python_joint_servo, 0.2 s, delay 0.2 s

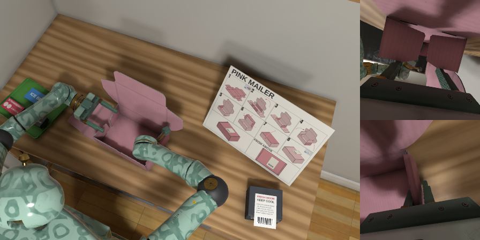R joints 99 27 -108 107 84 -87 120, 528 -99 847, 40 -4 -91, -9 -100 0, 16. L joints 52 40 -44 78 154 -85 120, 529 133 907, -6 -97 -23, 100 -6 0, 85. Torso joints 264. Base. Camera 107 -379 2100, 41 19 -89, 42 -91 0
right.servo_j([1.731, 0.466, -1.882, 1.872, 1.460, -1.525, 2.096])
right.gripper.move(0.016)
left.servo_j([0.903, 0.696, -0.763, 1.367, 2.681, -1.480, 2.099])
left.gripper.move(0.085)
torso.move(0.264)
base.move(0.000, 0.000, 0.000)

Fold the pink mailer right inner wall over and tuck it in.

right.servo_j([1.732, 0.470, -1.881, 1.875, 1.449, -1.525, 2.095])
right.gripper.move(0.015)
left.servo_j([0.894, 0.692, -0.768, 1.356, 2.662, -1.480, 2.087])
left.gripper.move(0.090)
